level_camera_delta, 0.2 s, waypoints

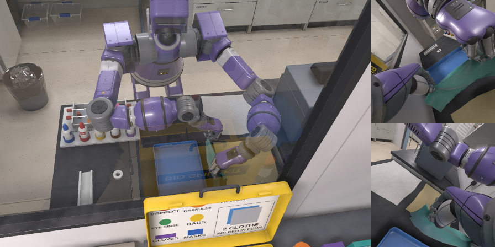R 143 1024 796, 1 100 0, 99 -1 16, 0, tips 18 45 121, 22 57 126, 7 50 123, -10 44 55. L 186 1025 646, 1 100 0, 99 -1 15, 0, tips 15 -60 120, 22 -71 125, 4 -71 124, -13 -69 121. Base. Camera 1169, 4 76 64, 100 -5 0

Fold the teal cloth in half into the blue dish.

R490513498t500519491i498484493m498493496r500500500 L491514499t503485492i499516496m500501500r500500500
